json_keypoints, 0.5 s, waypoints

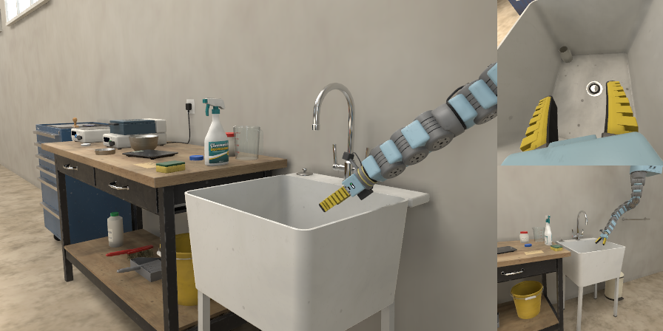R 583 -11 302, 70 28 -66, 37 -93 0, 80. Base. Camera -279 898 625, 80 -57 -16, -58 -81 -1
{"arm": {"points": [499.0, -44.5, 381.3, 564.5, 35.4, 302.2, 601.5, -58.0, 302.3]}, "base": [0.0, 0.0, 0.000]}

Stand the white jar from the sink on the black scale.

{"arm": {"points": [499.9, -44.4, 381.7, 565.6, 35.4, 302.8, 602.4, -57.7, 302.8]}, "base": [78.6, 6.6, 0.067]}
